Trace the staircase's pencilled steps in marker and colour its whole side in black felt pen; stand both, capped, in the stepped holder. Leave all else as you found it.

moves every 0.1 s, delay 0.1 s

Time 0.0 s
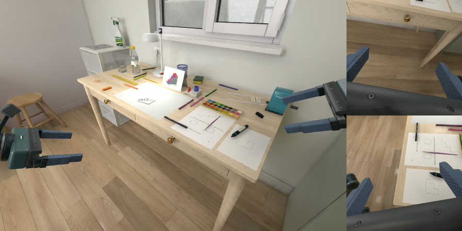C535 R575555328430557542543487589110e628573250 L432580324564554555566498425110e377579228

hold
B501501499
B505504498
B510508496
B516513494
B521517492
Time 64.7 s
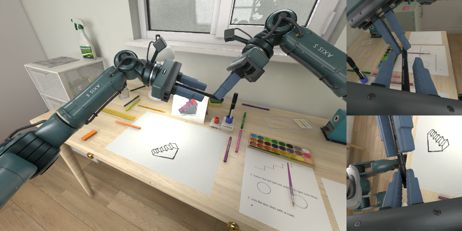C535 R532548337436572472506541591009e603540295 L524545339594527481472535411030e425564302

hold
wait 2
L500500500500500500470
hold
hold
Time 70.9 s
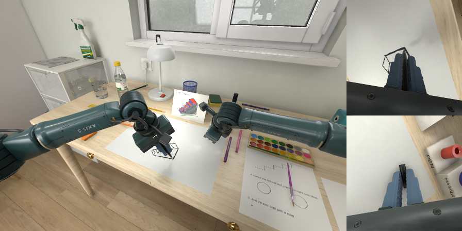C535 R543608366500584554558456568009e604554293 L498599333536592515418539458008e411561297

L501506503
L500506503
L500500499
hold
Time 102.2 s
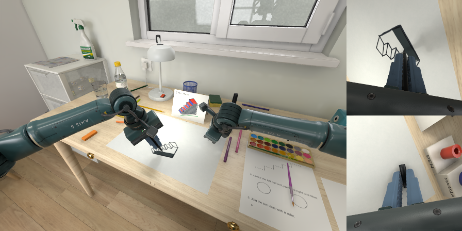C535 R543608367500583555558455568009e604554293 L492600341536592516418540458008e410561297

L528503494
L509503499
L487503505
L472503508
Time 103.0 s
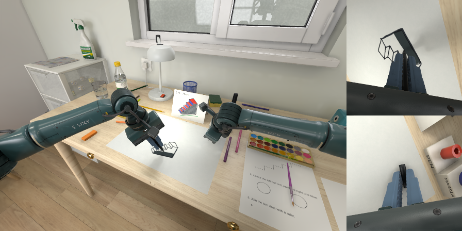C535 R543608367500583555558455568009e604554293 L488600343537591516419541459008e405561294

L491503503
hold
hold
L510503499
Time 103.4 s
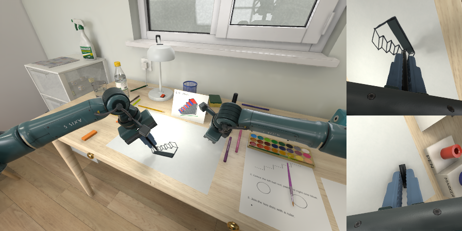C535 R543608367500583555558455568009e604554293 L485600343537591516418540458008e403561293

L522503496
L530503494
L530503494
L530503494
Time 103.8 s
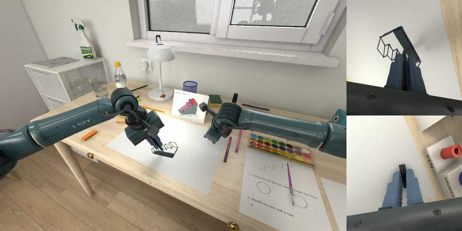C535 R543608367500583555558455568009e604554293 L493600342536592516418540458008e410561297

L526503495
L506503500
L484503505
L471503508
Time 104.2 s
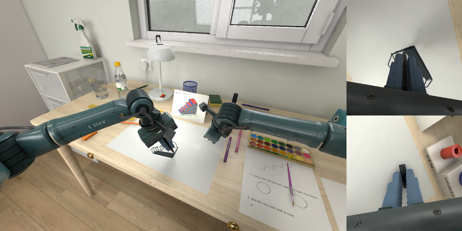C535 R543608367500583555558455568009e604554293 L499600340537592516418540458008e412561298

L468503509
L467503509
L471503508
L492503503
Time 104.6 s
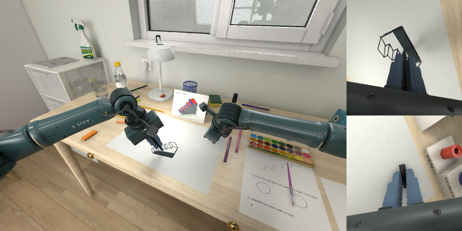C535 R543608367500583555558455568009e604554293 L488600343537591516418540459008e406561295

L515503498
L530503494
L532503493
L532503494
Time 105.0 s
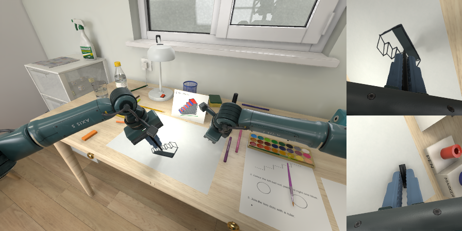C535 R543608367500583555558455568009e604554293 L492600342536592516418540458008e410561297

L528503495
L507503499
L485503504
L471503508
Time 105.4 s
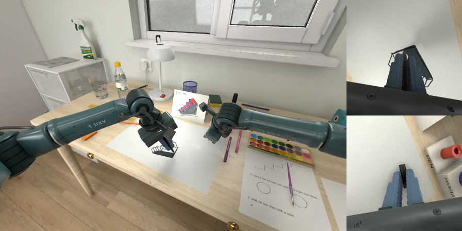C535 R543608367500583555558455568009e604554293 L500600340536592516418540458008e414561299

L468503509
L468503509
L472503508
L492503503
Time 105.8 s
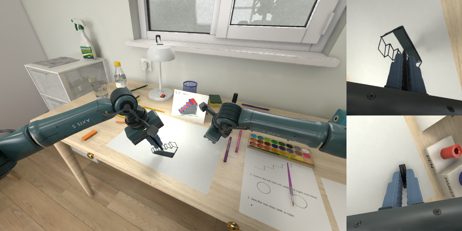C535 R543608367500583555558455568009e604554293 L487600344537591516419541458008e405561294

L514503498
L529503494
L532503493
L532503493
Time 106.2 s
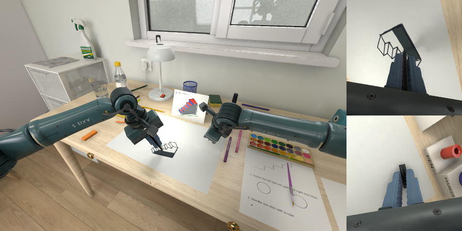C535 R543608367500583555558455568009e604554293 L492600343536592516418540458008e410561297

L528503494
L507503499
L485503505
L472503508
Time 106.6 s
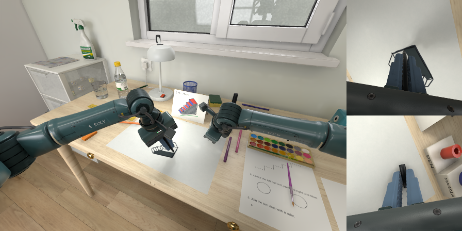C535 R543608367500583555558455568009e604554293 L500600341536592516418540458008e414561299

L468503509
L468503509
L471503508
L491503503
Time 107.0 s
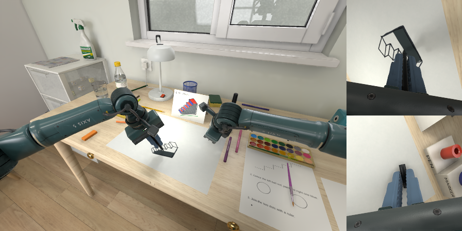C535 R543608367500583555558455568009e604554293 L487600344537591516419540458008e405561294

L513503498
L527503495
L529503494
L529503494
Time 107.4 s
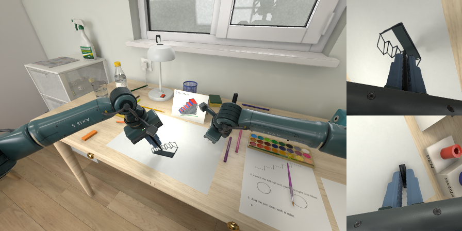C535 R543608367500583555558455568009e604554293 L492600343536592516418540458008e410561297

L528503494
L518503496
L508503499
hold
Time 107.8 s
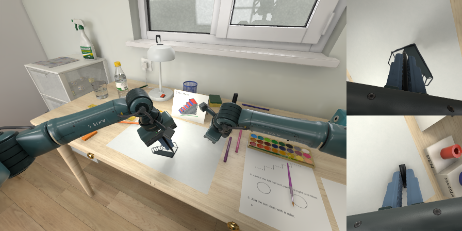C535 R543608367500583555558455568009e604554293 L500600341536592516418540458008e415561299

hold
hold
L492503503
L483503505
L477503506
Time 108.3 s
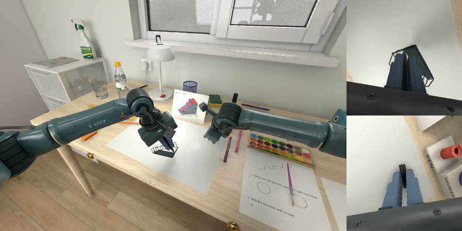C535 R543608367500583555558455568009e604554293 L500600341537592516418540458008e414561299

L476503507
L476503507
L479503506
L495503502
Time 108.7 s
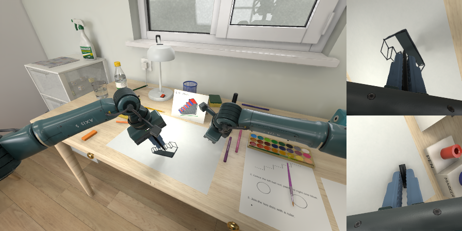C535 R543608367500583555558455568009e604554293 L491600343538591516419541458008e408561296

L512503499
L523503496
L525503495
L526503495
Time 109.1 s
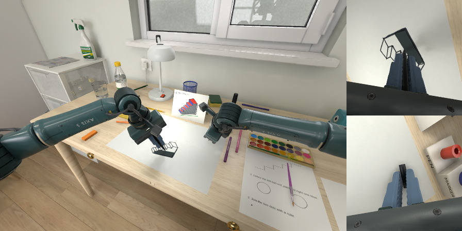C535 R543608367500583555558455568009e604554293 L493600343536592516418540458008e410561297

L523503496
L507503499
L488503504
L477503506
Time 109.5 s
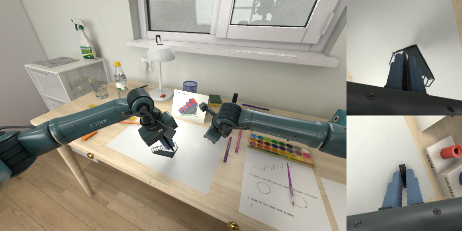C535 R543608367500583555558455568009e604554293 L500600341537592516418540458008e413561299

L474503507
L474503507
L477503507
L493503503
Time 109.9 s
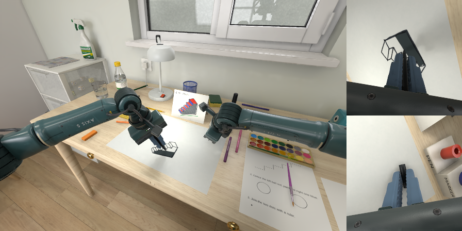C535 R543608367500583555558455568009e604554293 L490600344537591516418540458008e407561295

L512503499
L523503496
L526503495
L525503495
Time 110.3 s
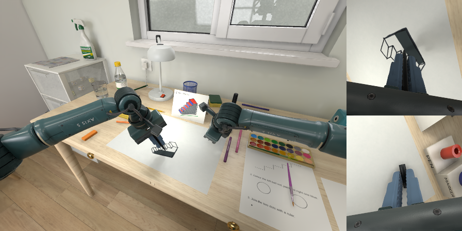C535 R543608367500583555558455568009e604554293 L494600343536592516418540458008e412561298

L523503495
L506503499
L489503504
L477503507
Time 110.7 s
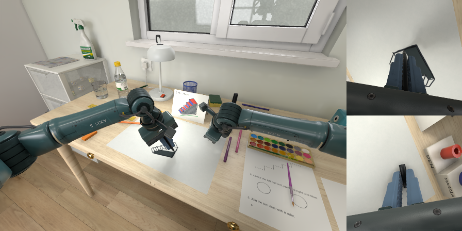C535 R543608367500583555558455568009e604554293 L500600342537592516418540458008e413561299

L474503508
L474503507
L477503507
L493503503
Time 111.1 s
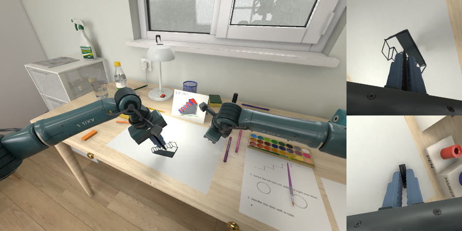C535 R543608367500583555558455568009e604554293 L491600344538591516419541458008e408561296

L511503499
L523503496
L526503495
L526503495
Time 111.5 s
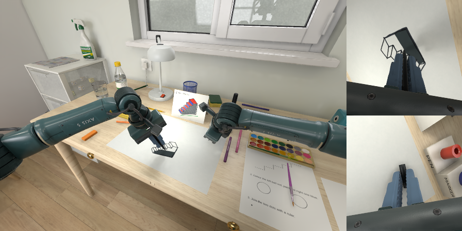C535 R543608367500583555558455568009e604554293 L494600343536592516418540458008e412561298

L522503495
L506503499
L489503504
L477503507
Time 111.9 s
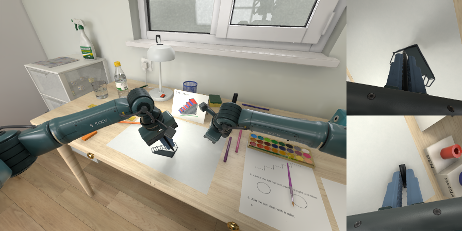C535 R543608367500583555558455568009e604554293 L500600342537592516418540458008e414561299

L474503507
L474503507
L477503507
L493503504
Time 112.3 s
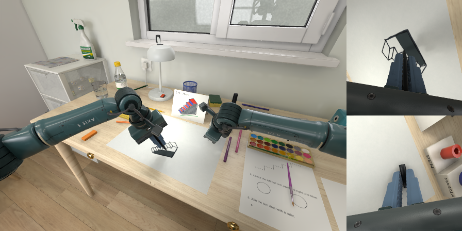C535 R543608367500583555558455568009e604554293 L492600344537591516419540458008e409561296

L510503499
L521503496
L524503495
L524503495
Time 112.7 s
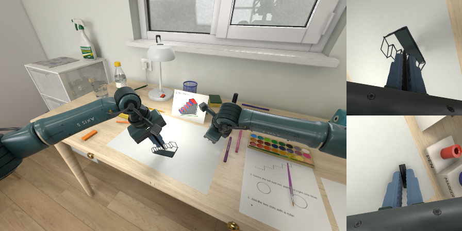C535 R543608367500583555558455568009e604554293 L494600344536592516418540458008e412561298

L522503496
L515503498
hold
L502503500
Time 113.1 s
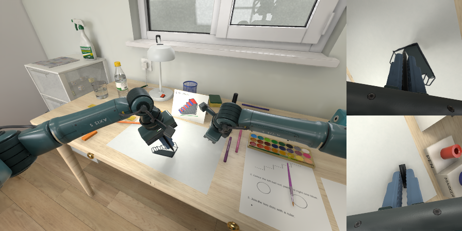C535 R543608367500583555558455568009e604554293 L501600342536592516418540458008e416561300

hold
hold
hold
L492503503
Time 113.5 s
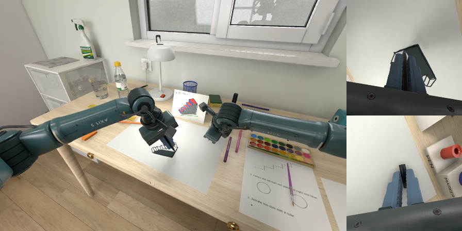C535 R543608367500583555558455568009e604554293 L501600342536592516418540458008e416561300

L483503505
L476503507
L476503506
L476503507
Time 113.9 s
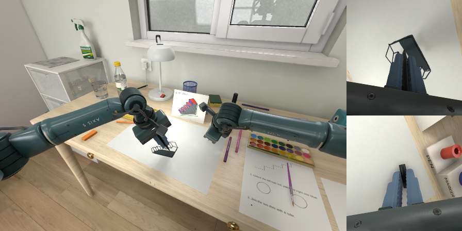C535 R543608367500583555558455568009e604554293 L494600344537591516419540458008e410561297

L479503506
L494503503
L511503499
L523503496
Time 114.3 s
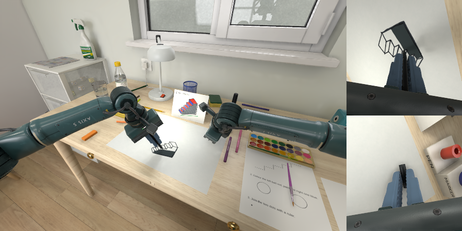C535 R543608367500583555558455568009e605554293 L490600345537592516418540458008e408561296

L526503495
L526503494
L523503495
L506503500
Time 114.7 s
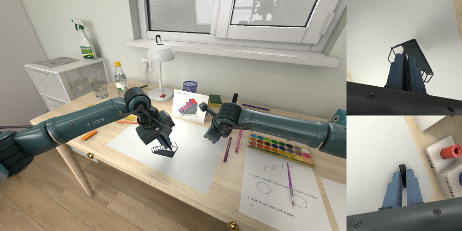C535 R543608367500583555558455568009e604554293 L501600342536592516418540458008e415561300

L488503504
L477503507
L474503507
L474503507
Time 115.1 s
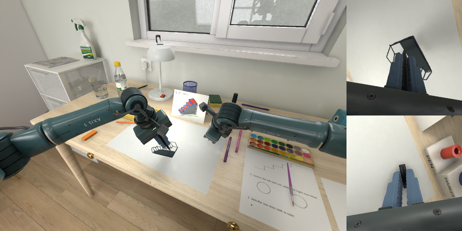C535 R543608367500583555558455568009e604554293 L494600344538591515419541458008e411561297

L477503507
L494503503
L511503499
L523503496
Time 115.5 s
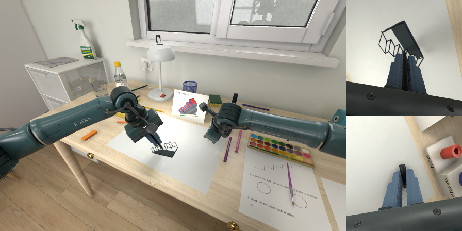C535 R543608367500583555558455568009e605554293 L491600345537592516418540458008e409561297

L525503495
L526503495
L523503495
L507503499
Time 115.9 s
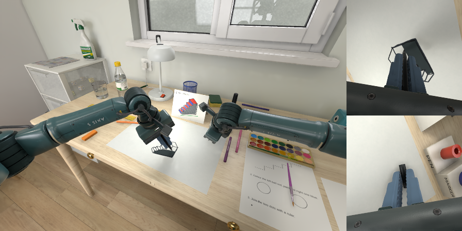C535 R543608367500583555558455568009e604554293 L501600343536592516418540458008e416561300

L489503504
L477503507
L474503508
L474503507
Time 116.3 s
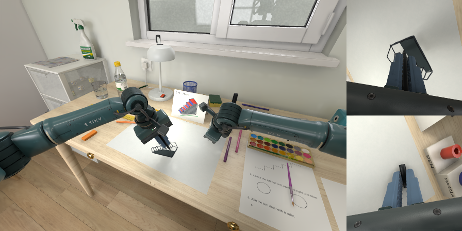C535 R543608367500583555558455568009e604554293 L496600344537591516419540458008e413561298

L477503507
L493503503
L511503499
L523503496
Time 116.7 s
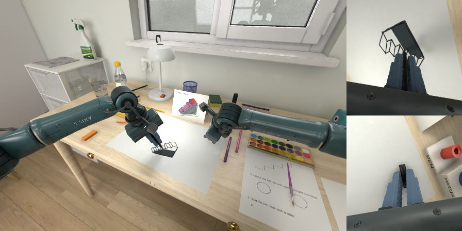C535 R543608367500583555558455568009e605554293 L490600346537592516418540458008e408561296

L526503495
L526503495
L522503496
L506503500
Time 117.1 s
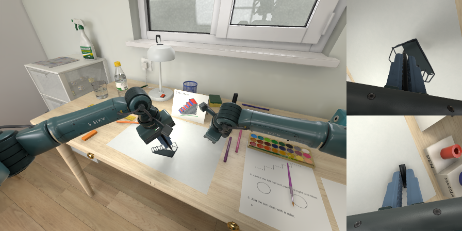C535 R543608367500583555558455568009e604554293 L500600343536592516418540458008e414561299

L489504504
L477503506
L473503507
L473503508
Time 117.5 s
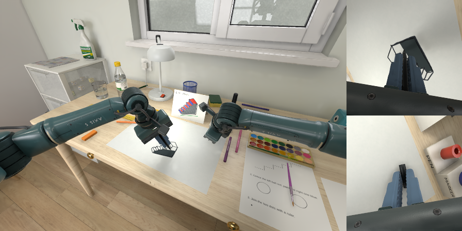C535 R543608367500583555558455568009e604554293 L494600345537591516419540458008e411561298

L477503507
L492503504
L509503499
L521503496
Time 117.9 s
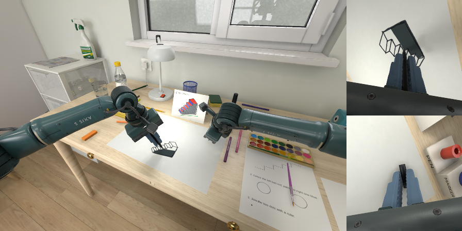C535 R543608367500583555558455568009e605554293 L491600346537592516418540458008e409560297

L524503495
L524503496
L523503496
L514503498
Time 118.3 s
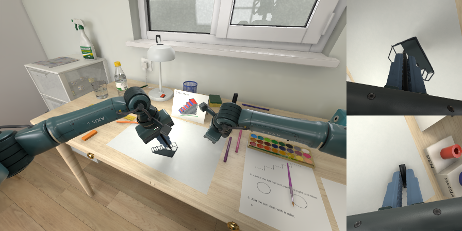C535 R543608367500583555558455568009e604554293 L500600344536592516418540458008e416561300

L506503499
hold
hold
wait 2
L492503503
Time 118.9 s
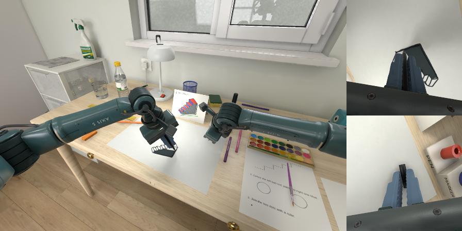C535 R543608367500583555558455568009e604554293 L502600343537592516418540458008e416561300

L483503505
L477503507
L476503507
L476503507
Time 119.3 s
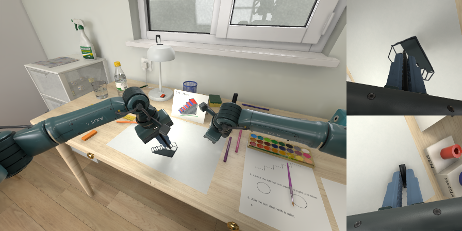C535 R543608367500583555558455568009e604554293 L496600345537591516418540458008e413561298

L478503506
L494503503
L511503499
L523503496
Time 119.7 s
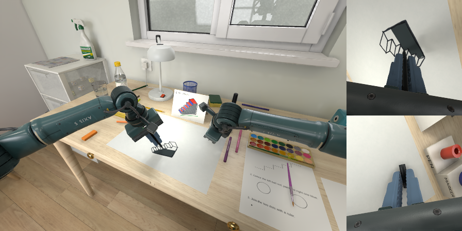C535 R543608367500583555558455568009e605554293 L490600346537592516419540458008e408560296

L526503495
L526503495
L522503496
L504503500
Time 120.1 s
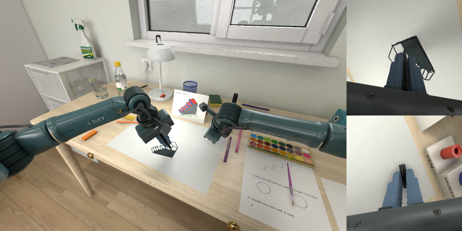C535 R543608367500583555558455568009e604554293 L500600344536592516418540458008e416561300

L486503504
L473503507
L474503507
L492503503
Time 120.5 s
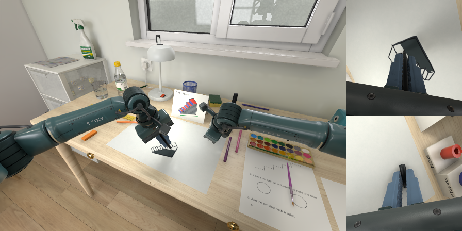C535 R543608367500583555558455568009e604554293 L496600345537592516418540458008e413561299

L513503499
L527503496
L527503495
L508503499
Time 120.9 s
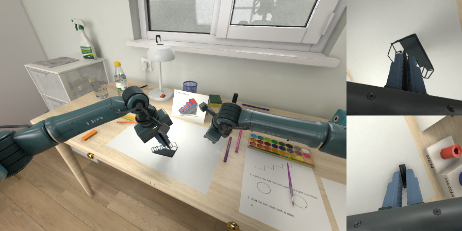C535 R543608367500583555558455568009e604554293 L500600344536592516418540458008e416560300

L486503504
L473503508
L473503508
L492503504
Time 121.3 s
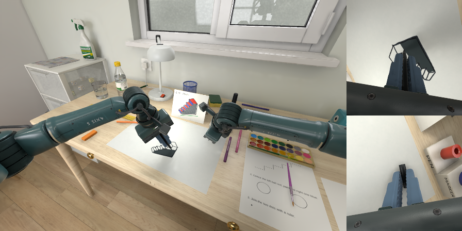C535 R543608367500583555558455568009e604554293 L496600345538591516419541458008e413561299

L514503498
L527503495
L526503495
L507503499
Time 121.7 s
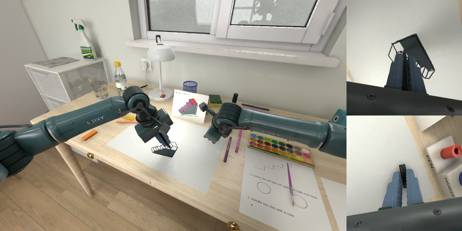C535 R543608367500583555558455568009e604554293 L499600345536592516418540458008e415560300

L486503504
L473503508
L473503508
L493503503
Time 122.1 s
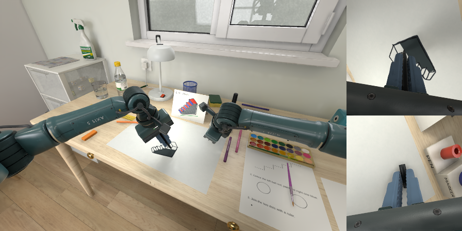C535 R543608367500583555558455568009e604554293 L495600346537591516419540458008e411560298

L514503498
L527503495
L526503495
L508503500
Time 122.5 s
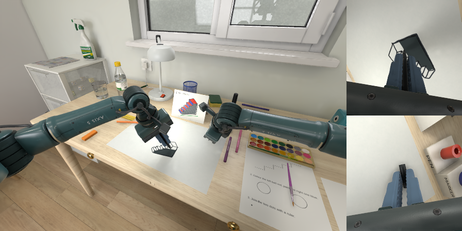C535 R543608367500583555558455568009e604554293 L500600345536592516418540458008e417560300

L486503505
L473503508
L473503507
L492503503
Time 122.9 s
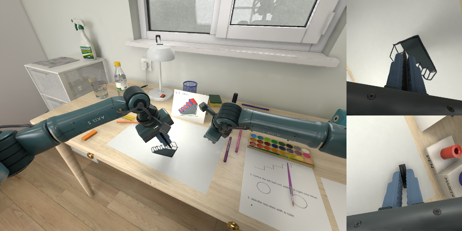C535 R543608367500583555558455568009e604554293 L495600346538591516419541458008e412560298

L513503499
L527503495
L526503495
L509503499
